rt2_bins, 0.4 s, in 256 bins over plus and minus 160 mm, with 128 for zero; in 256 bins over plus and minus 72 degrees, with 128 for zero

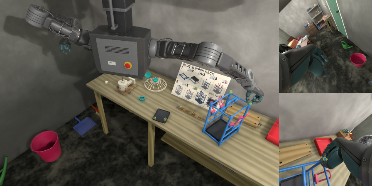R 50 -818 294, 0 0 -100, 20 -98 0, 14, tips 15 32 124, 23 60 125, 7 62 126, -10 41 66. L 113 522 453, -1 1 -100, 95 -30 -1, 26, tips 15 -26 124, 24 -68 126, 6 -67 125, -10 -40 66. Base. Camera -968 -420 1078, 74 25 -63, 29 -96 -3

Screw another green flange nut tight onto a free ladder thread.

0 128 127 128 129 128 92 255 129 135 126 127 125 127 128 126 127 128 128 126 128 128 128 128 128 128 184 128 128 128 128 128 128 128 128 128 128 128 128 128 128 128
